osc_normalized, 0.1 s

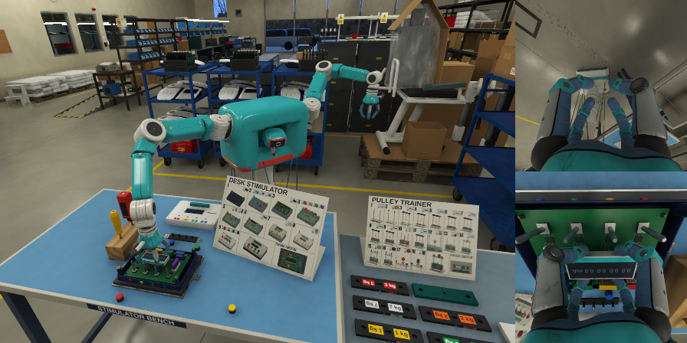R 319 -681 60, -1 -1 -100, -100 0 1, 52, tips 0 -32 122, 33 0 122, 0 33 122, -33 0 122. L 154 622 324, 1 -1 -100, 76 65 0, 32, tips 0 23 123, 23 0 123, 0 -23 123, -23 0 123. Base. Camera 1182 -758 800, -76 46 -45, 53 85 -2

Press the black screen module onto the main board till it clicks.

[0.000, 0.000, -0.016, 0.000, 0.000, 0.000, 0.41, 0.000, 0.000, 0.000, 0.000, 0.000, 0.000, 0.000, 0.000, 0.000, -0.006, 0.000, 0.000, -0.002, 0.000, 0.000, 0.000, 0.000, 0.000, 0.48, 0.000, 0.000, 0.000, 0.000, 0.000, 0.000, 0.000, 0.000, 0.000, 0.000, 0.000, 0.000, 0.000, 0.000, 0.000]
